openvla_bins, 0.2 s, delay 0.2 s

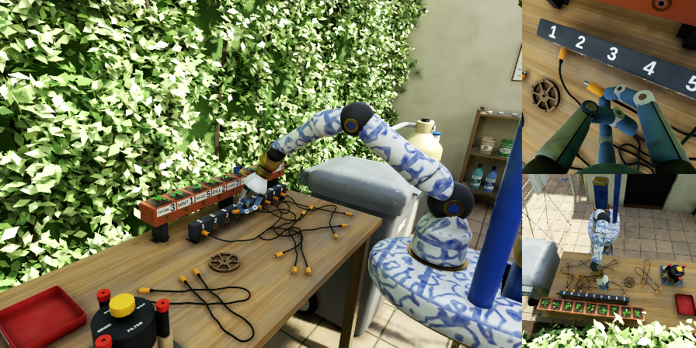R -75 130 1201, -51 84 20, 62 20 75, 14, tips 0 29 102, 5 -3 140, -9 -3 142. Base. Camera 602, 4 -95 -32

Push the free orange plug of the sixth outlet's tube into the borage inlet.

128 127 127 128 128 128 40 128 128 128 128 128 128 128 128 128 128 128 128
